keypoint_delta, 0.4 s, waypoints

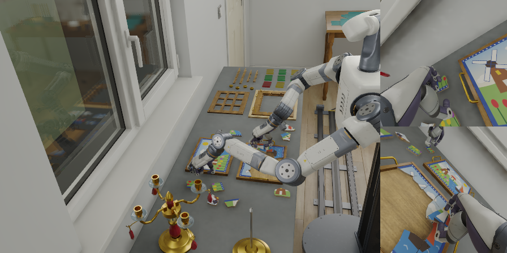R 250 1089 1494, -1 100 0, -100 -1 2, 21, tips 18 22 106, 17 71 109, 6 45 63, -10 43 56, -22 41 51. L -47 1076 1304, 1 100 0, 99 -1 -10, 31, tips 15 -16 108, 16 -79 108, 6 -43 74, -10 -40 66, -22 -39 59. Base. Camera 1126, -5 53 85, 100 9 0

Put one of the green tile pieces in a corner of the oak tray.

R533511465487500499517501504t499511496i502488495m500500500r500500500l500500500 L452501481502501501493500499t500500500i500501500m500500500l500500500 B500500500
